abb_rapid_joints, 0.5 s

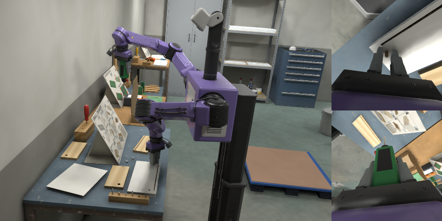R joints 146 64 51 91 40 153 -95, 450 -442 463, -14 -19 -97, 77 -64 1, 46. L joints 85 -15 56 92 -78 -68 77, 269 -129 36, 0 0 -100, 80 60 0, 22. Torso joints 829. Base. Camera 398 1413 878, -10 -94 -33, -99 9 7
T_ROB_R: MoveAbsJ [146.2,63.7,51.4,90.8,40.3,153.0,-95.3], vmax, fine, tool0;
T_ROB_R: g_MoveTo 46.2;
T_ROB_L: MoveAbsJ [85.3,-15.4,56.3,92.0,-78.2,-67.8,76.5], vmax, fine, tool0;
T_ROB_L: g_MoveTo 22.3;
Set_torso [828.8];
Set_base [0.0,0.0,0.0];

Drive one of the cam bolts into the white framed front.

T_ROB_R: MoveAbsJ [146.4,63.6,51.3,90.8,40.2,153.2,-95.4], vmax, fine, tool0;
T_ROB_R: g_MoveTo 36.1;
T_ROB_L: MoveAbsJ [86.7,-14.7,57.1,93.5,-77.2,-68.2,76.8], vmax, fine, tool0;
